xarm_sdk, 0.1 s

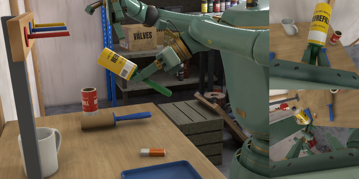R 593 -50 1113, -5 80 -60, -11 -60 -79, 76. L 595 166 991, 81 -22 -54, -32 -94 -11, 20. Camera 800 971 1207, -22 -93 -29, -97 25 -5
right.set_servo_cartesian([593.1, -49.9, 1112.7, -126.9, 6.9, -1.7])
right.set_gripper_position(590)
left.set_servo_cartesian([595.3, 165.9, 990.5, -168.6, -56.5, -28.4])
left.set_gripper_position(154)

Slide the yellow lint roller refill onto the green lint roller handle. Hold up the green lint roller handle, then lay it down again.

right.set_servo_cartesian([593.2, -50.0, 1112.5, -126.9, 6.9, -1.7])
left.set_servo_cartesian([602.2, 174.7, 982.4, -174.1, -53.9, -15.4])
left.set_gripper_position(4)
